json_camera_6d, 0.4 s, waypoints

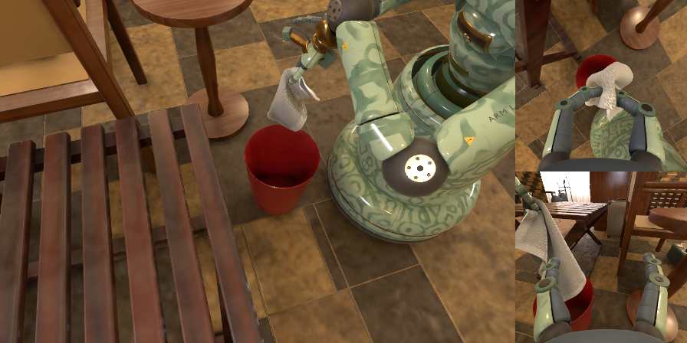R 118 -331 712, -88 45 -17, -48 -81 34, 83, tips 0 -50 96, 0 49 97. L 69 -188 595, -40 30 86, 35 -82 45, 1, tips 0 10 94, 0 -2 91. Camera 996, 1 -48 -88
{"right": {"position": [0.118, -0.331, 0.712], "rotation": [-0.015, -0.385, -0.923, -0.482, -0.806, 0.344], "gripper": 0.083, "thumb": [0.000, -0.050, 0.096], "index": [0.000, 0.049, 0.097]}, "left": {"position": [0.069, -0.188, 0.595], "rotation": [-0.845, -0.485, -0.226, 0.350, -0.821, 0.452], "gripper": 0.001, "thumb": [0.000, 0.010, 0.094], "index": [0.000, -0.002, 0.091]}}

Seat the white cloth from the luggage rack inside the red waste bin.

{"right": {"position": [0.118, -0.331, 0.712], "rotation": [-0.014, -0.384, -0.923, -0.481, -0.807, 0.343], "gripper": 0.083, "thumb": [0.000, -0.049, 0.096], "index": [0.000, 0.049, 0.097]}, "left": {"position": [0.073, -0.182, 0.617], "rotation": [-0.844, -0.489, -0.223, 0.355, -0.819, 0.452], "gripper": 0.000, "thumb": [0.000, -0.019, 0.071], "index": [0.000, 0.027, 0.060]}}
